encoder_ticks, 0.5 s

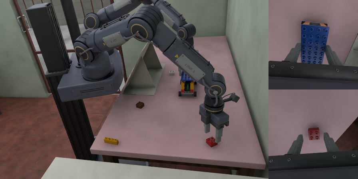R joints 38 58 2 69 -26 44 -37, 494 -504 786, 0 0 -100, 29 -96 0, 53. L joints -23 75 16 66 -41 58 -53, 514 -106 859, 0 0 -100, -95 32 0, 63. Torso joints 574. Base. Camera 213 -1149 1417, 1 87 -50, 99 -9 -14
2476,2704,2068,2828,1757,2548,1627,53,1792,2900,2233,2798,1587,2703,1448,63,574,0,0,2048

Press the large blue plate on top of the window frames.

2476,2704,2068,2828,1757,2548,1627,54,1795,2905,2231,2798,1583,2698,1440,53,574,0,0,2048
